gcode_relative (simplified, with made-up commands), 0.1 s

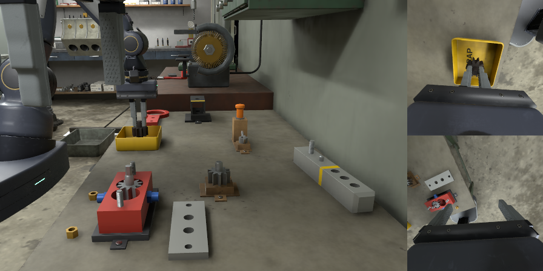R 531 -250 273, 0 0 -100, 0 -100 0, 110. L 289 359 69, 0 0 -100, -96 -29 0, 15. Camera 722 -527 313, -25 93 -28, 97 26 -1

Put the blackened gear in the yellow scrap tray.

T2 G91 G1 X-0.1 Y0.0 Z-4.0 A-0.1 B0.1 C0.0 S33.9
